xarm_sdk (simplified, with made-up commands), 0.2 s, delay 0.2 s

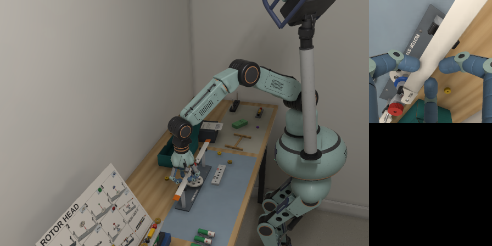R 384 485 119, 0 -1 -100, 100 3 0, 25, tips 0 -23 132, 17 10 132, -16 10 132. Base. Camera -67 1576 1040, 32 -81 -48, -94 -34 -6
arm.set_servo_cartesian([383.9, 485.2, 119.0, -179.9, 0.4, 91.6])
arm.set_gripper_position(151)
arm.move_thumb(0.0, -23.0, 132.3)
arm.move_index(17.0, 10.1, 131.7)
arm.move_middle(-16.4, 10.1, 131.7)
base.move(0.0, 0.0, 0.0)

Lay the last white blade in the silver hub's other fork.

arm.set_servo_cartesian([384.7, 484.6, 108.8, -179.9, 0.4, 91.6])
arm.set_gripper_position(130)
arm.move_thumb(0.0, -21.5, 131.1)
arm.move_index(15.9, 8.7, 131.0)
arm.move_middle(-15.4, 8.5, 131.0)
base.move(0.0, -0.1, 0.0)
